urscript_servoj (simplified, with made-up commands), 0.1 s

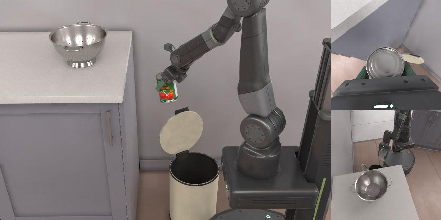R joints 39 20 110 1 15 -1, 388 -344 875, 45 -35 -82, -62 -78 0, 74. Torso joints 329. Camera 387 1144 1726, 0 -84 -55, -100 0 -1
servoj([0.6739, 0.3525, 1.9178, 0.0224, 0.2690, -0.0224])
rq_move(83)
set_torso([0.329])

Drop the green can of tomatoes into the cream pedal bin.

servoj([0.7301, 0.4596, 1.9157, 0.0071, 0.2517, -0.0107])
rq_move(106)
